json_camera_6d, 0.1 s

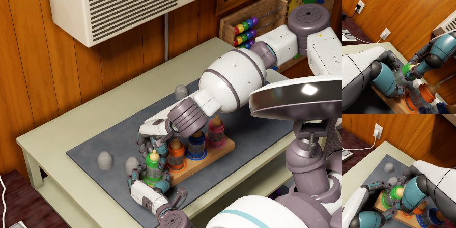R -52 130 1593, -2 77 64, -64 -50 58, 42, tips 22 25 153, 30 87 154, 5 88 155. L -52 175 1621, 18 -46 87, 98 13 -14, 44, tips 21 -25 153, 30 -89 155, 6 -90 154. Base. Camera 1269, 1 -76 -66
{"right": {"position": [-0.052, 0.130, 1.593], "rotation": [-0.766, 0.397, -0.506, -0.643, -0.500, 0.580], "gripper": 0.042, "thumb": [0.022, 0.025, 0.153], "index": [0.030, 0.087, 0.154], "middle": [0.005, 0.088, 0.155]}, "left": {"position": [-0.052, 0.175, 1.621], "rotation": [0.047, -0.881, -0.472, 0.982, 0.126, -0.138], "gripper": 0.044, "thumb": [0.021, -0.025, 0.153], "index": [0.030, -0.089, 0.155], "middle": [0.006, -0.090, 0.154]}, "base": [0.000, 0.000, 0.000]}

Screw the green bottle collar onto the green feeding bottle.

{"right": {"position": [-0.052, 0.131, 1.594], "rotation": [-0.966, 0.158, -0.205, -0.258, -0.635, 0.728], "gripper": 0.028, "thumb": [0.024, 0.058, 0.144], "index": [0.029, 0.067, 0.148], "middle": [0.007, 0.077, 0.150]}, "left": {"position": [-0.053, 0.175, 1.621], "rotation": [0.045, -0.881, -0.471, 0.982, 0.125, -0.139], "gripper": 0.030, "thumb": [0.023, -0.058, 0.145], "index": [0.029, -0.067, 0.149], "middle": [0.006, -0.078, 0.151]}, "base": [0.000, 0.000, 0.000]}
